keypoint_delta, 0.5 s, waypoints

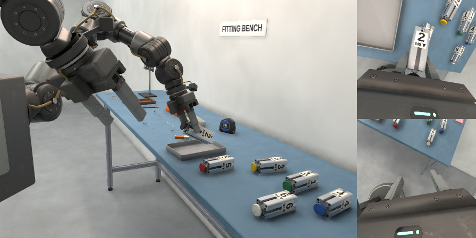R -97 134 519, 49 79 37, 82 -28 -49, 70. L 54 291 958, 40 90 -18, 50 -37 -78, 40. Camera 419, 1 26 97, 100 -2 0

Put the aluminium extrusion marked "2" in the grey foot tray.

R501501500496500502504499497 L481573561545482617556442610
